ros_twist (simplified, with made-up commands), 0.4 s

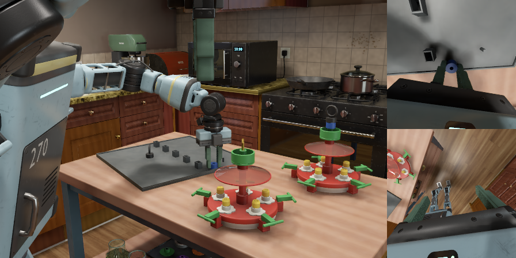R 423 -266 423, 0 0 -100, 0 -100 0, 110. L 487 444 26, 0 0 -100, 97 25 0, 26. Base. Camera 399 -795 473, 2 97 -25, 100 -2 -2

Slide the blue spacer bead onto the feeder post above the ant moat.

right_twist: {linear: {x: 0.000, y: 0.000, z: 0.000}, angular: {x: 0.00, y: 0.00, z: 0.00}}
right_gripper: {position: 0.110}
left_twist: {linear: {x: 0.003, y: -0.020, z: 0.053}, angular: {x: 0.00, y: 0.00, z: 0.00}}
left_gripper: {position: 0.001}
cmd_vel: {linear: {x: 0.000, y: 0.000}, angular: {z: 0.000}}
